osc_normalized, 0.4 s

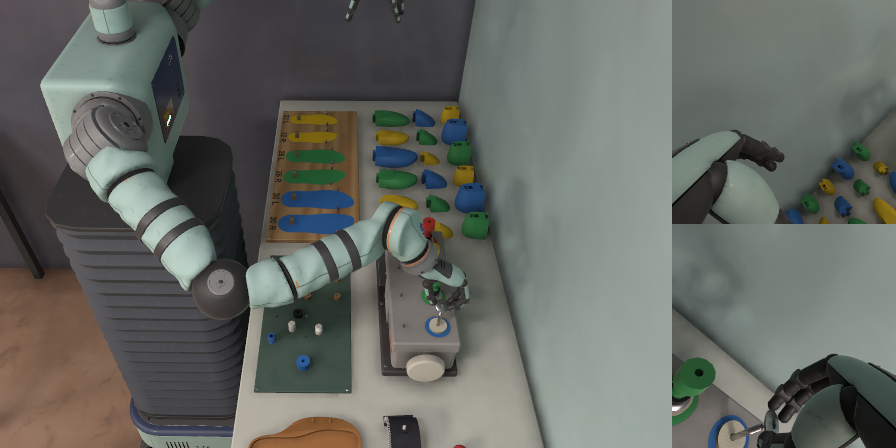R 597 -330 1033, 1 -4 -100, 99 -17 2, 17, tips 12 23 104, 20 52 105, 5 52 105. L 471 143 1347, 0 0 -100, -100 0 0, 81, tips 13 10 103, 18 -89 104, 3 -90 105. Base. Camera 411 -997 1873, -1 72 -70, 100 1 0

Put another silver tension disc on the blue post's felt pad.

[0.010, 0.008, -0.036, -0.136, -0.041, -0.001, 0.95, 0.000, -0.004, 0.007, 0.000, 0.000, 0.000, -0.005, -0.007, -0.003, -0.001, 0.002, 0.000, 0.000, 0.000, 0.000, -1.00, 0.000, 0.000, 0.000, 0.000, 0.000, 0.000, 0.000, 0.000, 0.000, 0.000, 0.000, 0.000]
